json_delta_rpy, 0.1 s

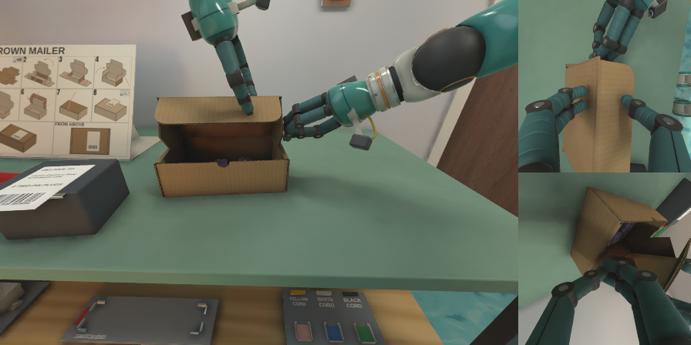R 576 -120 103, 50 70 -52, -45 72 53, 0, tips 0 -4 145, 12 5 146, -12 4 147. L 556 -32 169, 9 -34 -94, -99 4 -11, 48, tips 0 32 145, 12 -33 146, -12 -33 146. Base. Head -7 28. Camera 194 -11 221, 88 -10 -47, -12 -99 0

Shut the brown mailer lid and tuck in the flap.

{"left": {"grip": 0.39}}
